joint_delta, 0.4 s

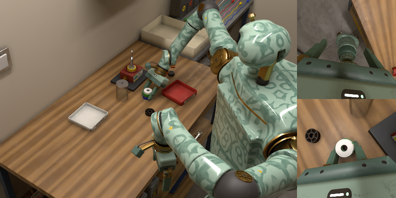R joints 33 108 -86 106 6 18 -124, 292 -534 16, 53 24 -82, 41 -91 -1, 41. L joints 123 31 -106 115 138 -94 108, 399 101 237, 0 0 -100, 0 -100 0, 110. Torso joints 334. Base. Camera 628 762 1118, -20 -74 -64, -97 22 4

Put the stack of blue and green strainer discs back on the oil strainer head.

R496505507505498499505490 B500500500
